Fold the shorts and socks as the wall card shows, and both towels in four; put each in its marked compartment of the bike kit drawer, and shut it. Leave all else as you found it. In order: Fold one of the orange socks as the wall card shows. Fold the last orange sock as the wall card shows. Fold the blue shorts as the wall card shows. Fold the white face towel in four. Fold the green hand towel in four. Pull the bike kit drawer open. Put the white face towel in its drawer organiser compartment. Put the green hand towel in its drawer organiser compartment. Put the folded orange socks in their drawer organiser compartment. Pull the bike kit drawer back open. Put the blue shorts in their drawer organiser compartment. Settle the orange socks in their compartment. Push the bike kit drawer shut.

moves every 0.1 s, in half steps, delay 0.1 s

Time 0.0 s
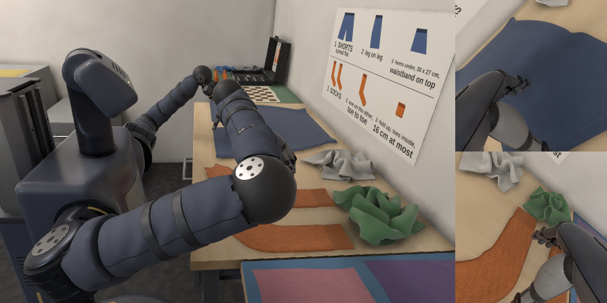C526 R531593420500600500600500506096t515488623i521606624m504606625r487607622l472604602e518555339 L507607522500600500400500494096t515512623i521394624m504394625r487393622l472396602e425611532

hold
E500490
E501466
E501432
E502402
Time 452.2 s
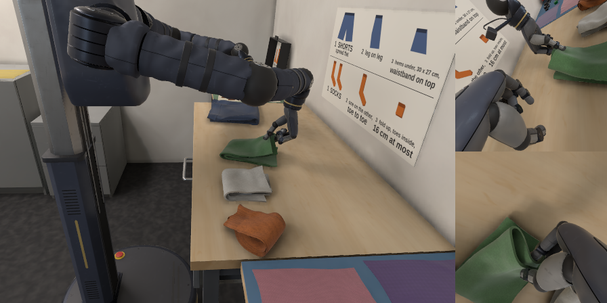C526 R541601485426567508566574487000t514535625i517550625m507545563r490543556l478541551e519537415 L533584543514597478447526581022t515479624i515427625m506457574r490460566l479461560e441535599

R512522493501506504500
R512528493503506505500
R512526495503506505500
R507516496
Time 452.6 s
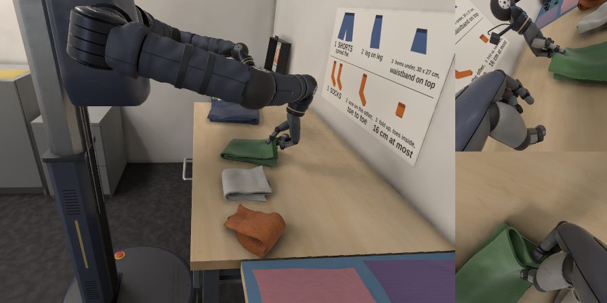C526 R544606483424564512563577485000t514535625i517550625m507545563r490543556l478541551e518540416 L533584543514597478447526581022t515479624i515427625m506457574r490460566l479461560e441535599

hold
hold
hold
Rt504531486i506471484
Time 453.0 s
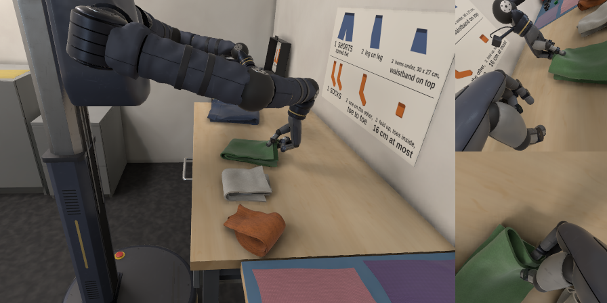C526 R544606483424564513562577485000t514535625i517550625m507545563r490543556l478541551e518541416 L533584543514597478447526581022t515479624i515427625m506457574r490460566l479461560e441535599

Rt503521492i503483492m500499503r500499502l500499501
Rt502503498i500503499m500498507r500498507l501498505
Rt501494499i498515500m500499507r500498506l501498508
Rt500492499i497515499m500500506
Rt501491500i498514499m499501505r500500502
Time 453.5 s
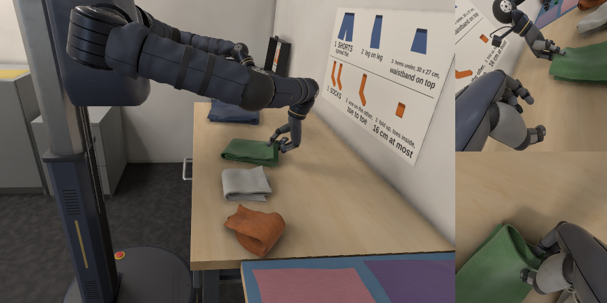C526 R544606483424564513562577485003t515533624i516559625m507543570r490541562l479539557e518541416 L533584543514597478447526581022t515479624i515427625m506457574r490460566l479461560e441535599

Rt500496500i499505500m499500502r500500502l500500502
Rt500500501i500500501m500500502
Rr500500502
Rt500501500r500500502
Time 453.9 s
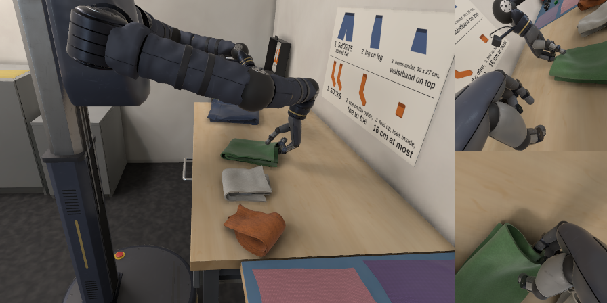C526 R544606483424564513562577485014t515527624i515567625m506543573r490540564l478539560e518541416 L533584543514597478447526581022t515479624i515427625m506457574r490460566l479461560e441535599

hold
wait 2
R511498497499500496500
R524498494499500494500
R537496493498500491500
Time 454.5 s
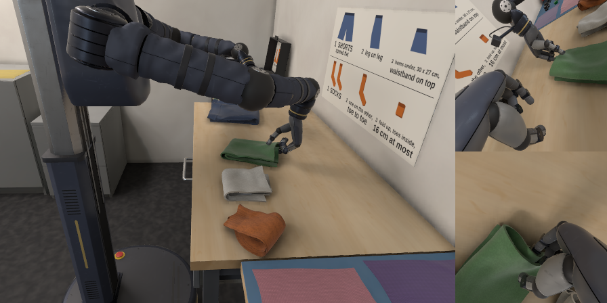C526 R546606483426566513564575485012t515528624i515566626m507543574r490540566l478539560e518540416 L533584543514597478447526581022t515479624i515427625m506457574r490460566l479461560e441535599

R541492493497500489500
R534488494497500485500
R526486494496500483500
R518474494495498478500
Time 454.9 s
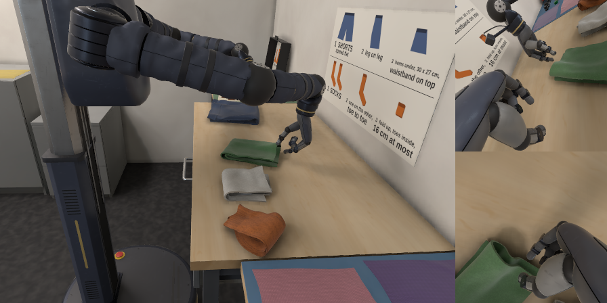C526 R555604481433573511572568483012t515528624i515566626m507543574r490540566l478539560e519537417 L533584543514597478447526581022t515479624i515427625m506457574r490460566l479461560e441535599

R511464497494496474500
R507458498494496474500
R504456499495498476500
R502462500496498483500
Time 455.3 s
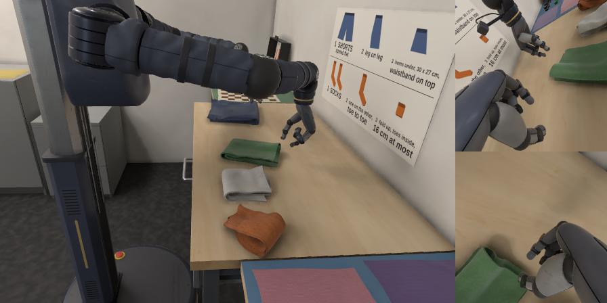C526 R557597480446584506582554483012t515528624i515566626m507543574r490540566l478539560e521533413 L533584543514597478447526581022t515479624i515427625m506457574r490460566l479461560e441535599

R500474500497498489500e502474490
R500486500499500494500
R500494500500500498500
hold
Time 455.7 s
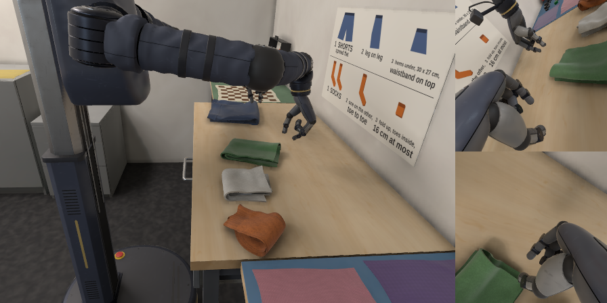C526 R557592480453588505587547482012t515528624i515566626m507543574r490540566l478539560e521528411 L533584543514597478447526581022t515479624i515427625m506457574r490460566l479461560e441535599

R500500500
hold
B494500500
B483500499
B471500498
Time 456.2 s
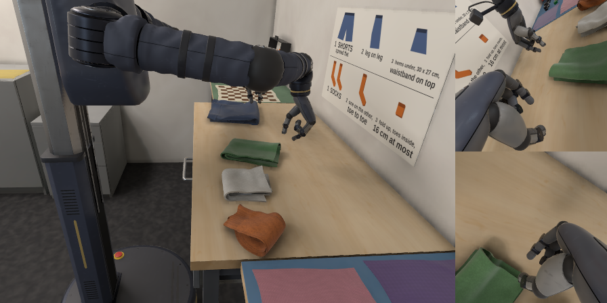C526 R556593480453588505586547482012t515528624i515566626m507543574r490540566l478539560e520528410 L532584543514597478447526581022t515479624i515427625m506457574r490460566l479461560e440535599

B461500497
B452500497
B444500496
B439500496
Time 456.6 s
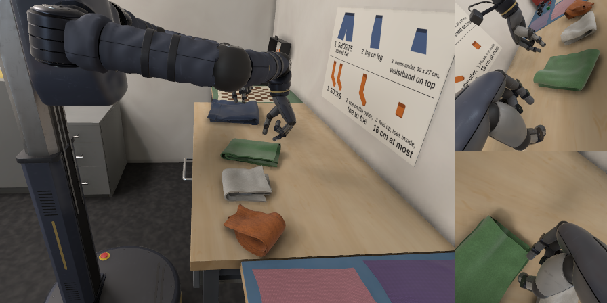C526 R535593476453588505586547482012t515528624i515566626m507543574r490540566l478539560e498528406 L510584539514597478448526581022t515479624i515427625m506457574r490460566l479461560e419535596

B436500495
B435500495
B436500495
B440500495
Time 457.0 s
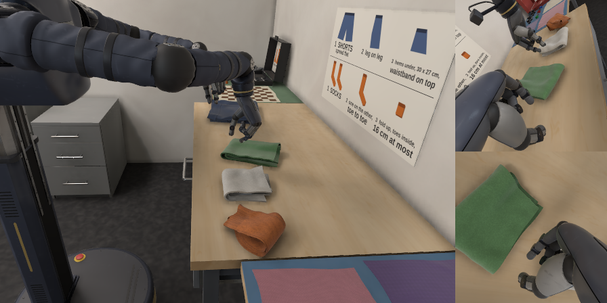C526 R510592471453588506586547481012t515528624i515566626m507543574r490540566l478539560e476528402 L487584534514597478449526582022t515479624i515427625m506457574r490460566l479461560e400535592

B447500496
B455500497
B464500497
B474500498
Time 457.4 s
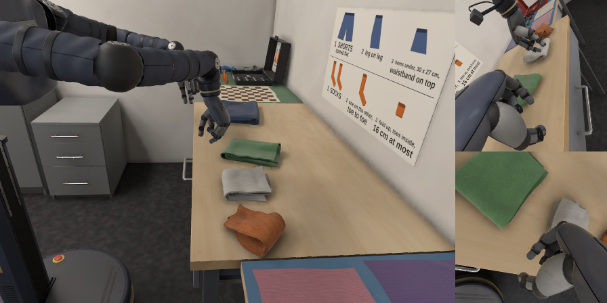C526 R486592466453588506586547480012t515528624i515566626m507543574r490540566l478539560e448528398 L464583530514597478450526583022t515479624i515427625m506457574r490460566l479461560e374535589

B486500499
hold
hold
hold
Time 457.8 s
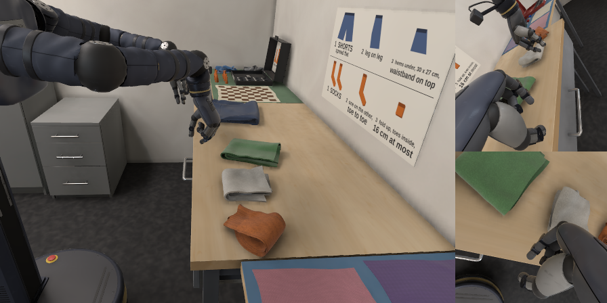C526 R483592465453588506586547479012t515528624i515566626m507543574r490540566l478539560e444528397 L460584529514597478450526583022t515479624i515427625m506457574r490460566l479461560e371535588

hold
hold
hold
R500500500
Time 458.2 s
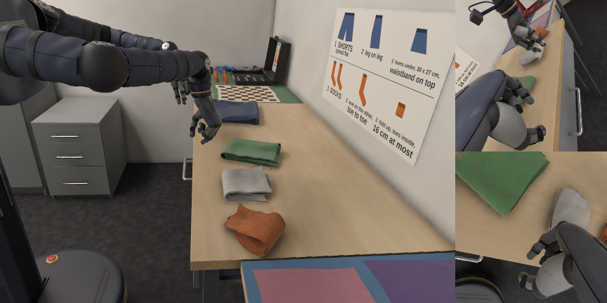C526 R483592465453588506586547479012t515528624i515566626m507543574r490540566l478539560e445528397 L461584529513597478450526583022t515479624i515427625m506457574r490460566l479461560e371535588

hold
hold
hold
Lt500501501i500499501
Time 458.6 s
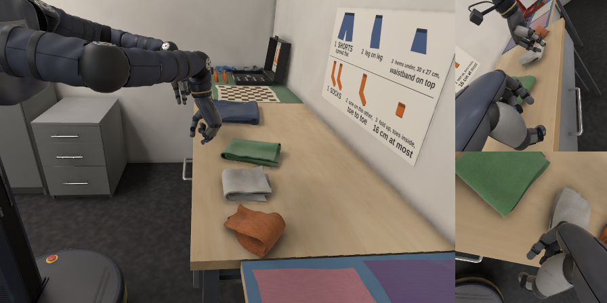C526 R483592466453588506586547480012t515528624i515566626m507543574r490540566l478539560e445528397 L461584529513597478450526583022t515479624i515427625m506457574r490460566l479461560e371535588

Lt500508502i501493502m499499511r500500503l500500501
Lt500519502i502480502m498490532r499498527l501503513
Lt500527499i503473499m497462547r496472551l499491537
Lt500525497i502477497m498441538r496447551l494459546
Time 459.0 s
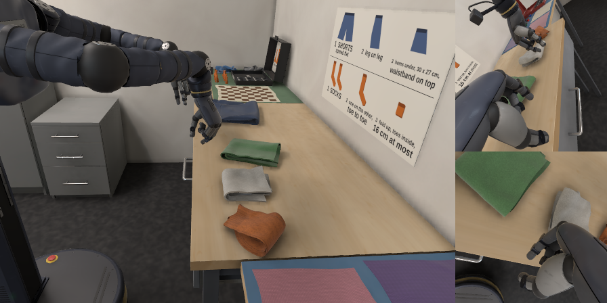C526 R483592466453588506586547480012t515528624i515566626m507543574r490540566l478539560e445528397 L461584529513597478450526583044t515492627i516412628m505453597r490461582l480464568e371535588

Li504487497m500448518r498437527l492438529
Lm501474503r501465507l494449507
Lm500490499r501483498l499472494
Lr500493498l500489495
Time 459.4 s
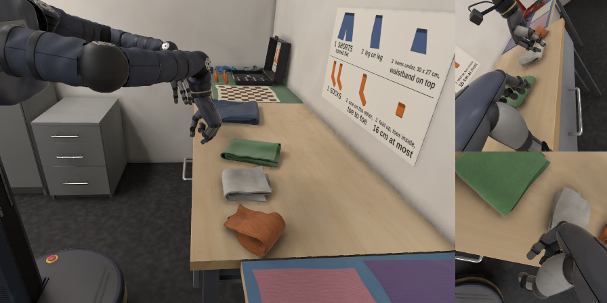C526 R483592466453588506586547480012t515528624i515566626m507543574r490540566l478539560e445528397 L461584529513597478450526583096t515512623i521395625m504396626r488399623l472401605e371535588

Lt500494501i500503501m500501499r500498499l500499500
R499494496501498496500 L495504497498494500500t500485502i500511501m500511500r500510499l500509504
R498488491500496492500 L487512493494488501500t500484501i500512501m500512500r500512500l500510505
R497482485500492488500 L478520487489480502500t500487500i500510499m500512500r500511500
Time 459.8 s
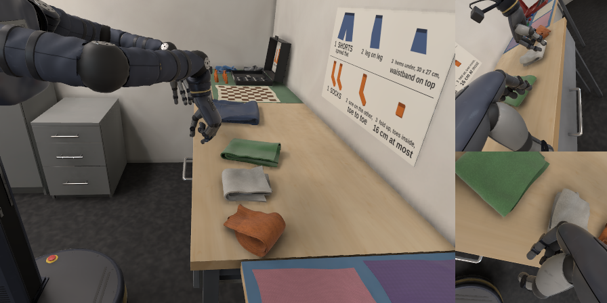C526 R483592465455589506587545480012t515528624i515566626m507543574r490540566l478539560e445528396 L460584529514596477448527581085t515502625i521403626m504401625r487402622l472404606e371535589

R498476479501490484500 L473524484487472501500t500490500i500509500m500512500r500512500l501509502
R497474473500490482500 L471528482485470501500t500487500i500510500m500512500r500512500l501515501
R496474471500490480500 L473530480485470501500t500486500i500512500m500512500r500512500l500514501
R496476469500488480500 L477534481485468501500t500489500i500510500m500512500r500512500l500511500
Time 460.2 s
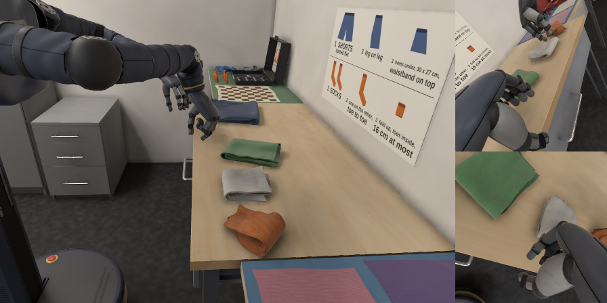C526 R483587460466594503593534487012t515528624i515566626m507543574r490540566l478539560e445524388 L455590525518594471432533565056t515487625i521416626m504416626r487417622l473419609e363534590

R496478469500488482500 L483534484485468501500t500491500i500511500m500512500r500512500l500504500
R495484473501490484500 L486528487488474500500t500501500i500502500m500501500r500505500l500502500
R497488477500494488500 L490520488490480500500t501491498i500506499m500502499r500504500l500503500
R498490479500494490500 L493518486492484500500t500497500i500505500m500504500r500502500l500504500
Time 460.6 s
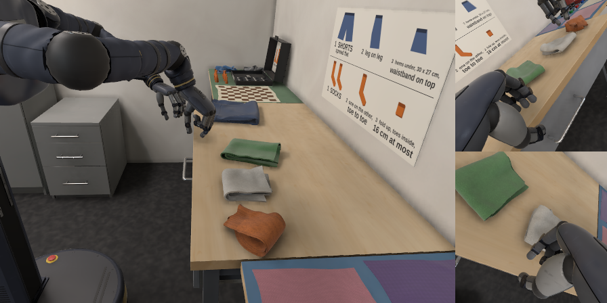C526 R483583454479598501598521495012t515528624i515566626m507543574r490540566l478539560e443522378 L451596522524591466420539546038t515479625i521426626m504426626r487429622l473425609e360533591

R498492481500494490500 L493520486491484502500t500490498i500507499m500505499
R497492477500494490500 L493520486491482502500t499501500i500502500m500502500e472554486
R495492473500494488500 L494522489490478500500t500496499i500503499m500501499e467562481
R496492469501492486500e486490460 L497526487490476500500t500504501i500499500m500500501
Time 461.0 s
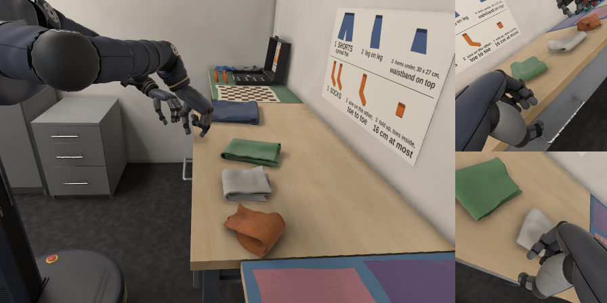C526 R483581449487599501599513499012t515528624i515566626m507543574r490540566l478539560e441521372 L450601518528589463415540533026t515472623i521432625m504430625r487431622l473429609e356541589

R496494462499490484500 L497532485488472500500t500499500i500501500m500501500
R494496458500490482500 L499536485488472500500t501493499i500504500m500502500
R493498456502488482500 L499540485492476500500t500502501i500500501m500501500
R494500452504486482500 L502538482498482500500
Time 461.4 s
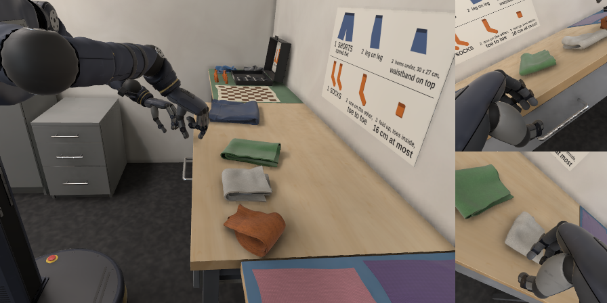C526 R482580441500600500600500506012t515528624i515566626m507543574r490540566l478539560e437520362 L450608515535585461410542512021t516469623i521434625m504432625r487431622l473429609e346559581

R493502447504486482500 L506540481500486498500t499506501
R489502445504488482500 L510540480500490498500
R487500444504488482500e449498432 L514542480500490498500
R487500442504486482500 L518542481500488498500
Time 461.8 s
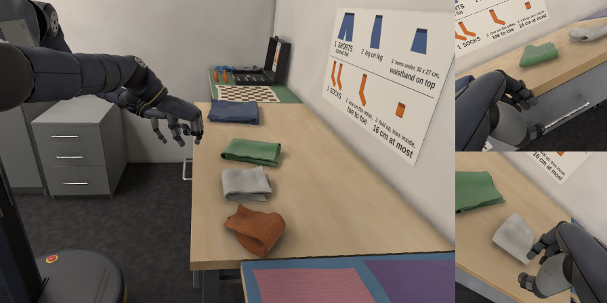C526 R480580429514599504598486516012t515528624i515566626m507543574r490540566l478539560e428521348 L451616511540585465410543502028t515475624i521432626m504431625r487431622l473429609e341574569

R486500438504486482500 L520542482500488498500
R485502436503488484500 L522542482500490498500
R486500438503488484500 L522540482500490498500
R489500447503490486500 L521534486500490498500
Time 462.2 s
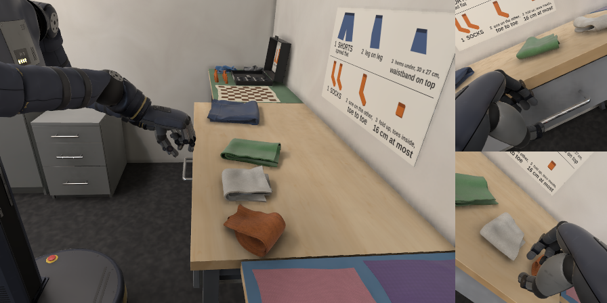C526 R478580416526596508593473525012t515528624i515566626m507543574r490540566l478539560e414522334 L456626508544584468411544495028t515475624i521432626m504431625r487431622l473429609e341585556

R492502460502492490500 L516526491
R493500474502494492500 L511518494500496498500
R497500487 L507508497
hold
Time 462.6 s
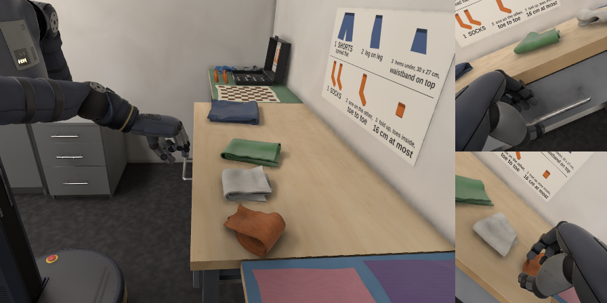C526 R476580408533594511589466530012t515528624i515566626m507543574r490540566l478539560e402522326 L460631506546584470411546491028t515475624i521432626m504431625r487431622l473429609e342590547

L500500500
hold
hold
L505508497
L509518494
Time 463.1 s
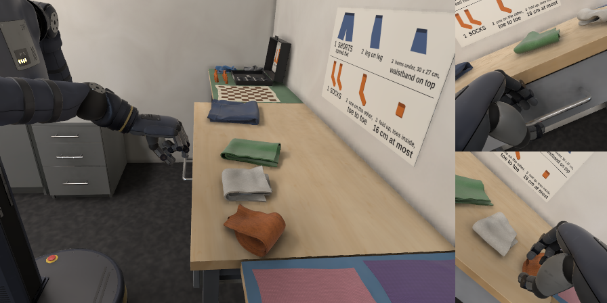C526 R476580408533594511589466530012t515528624i515566626m507543574r490540566l478539560e402522326 L460631506546584470411546491028t515475624i521432626m504431625r487431622l473429609e342590546

L514528491
L519534488
L521534488
L517530489
